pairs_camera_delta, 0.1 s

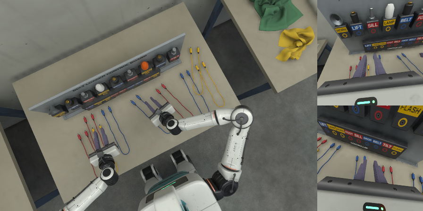R -49 -22 1182, -47 -48 74, 76 -64 7, 26. L -298 135 1061, -36 -62 69, 89 -46 5, 26. Base. Camera 1284, 0 -12 -99

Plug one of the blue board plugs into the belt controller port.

R: position x=-23 y=+3 z=+33 rotation rx=-1.4 ry=+0.5 rz=-4.6 | L: position x=+0 y=+0 z=+0
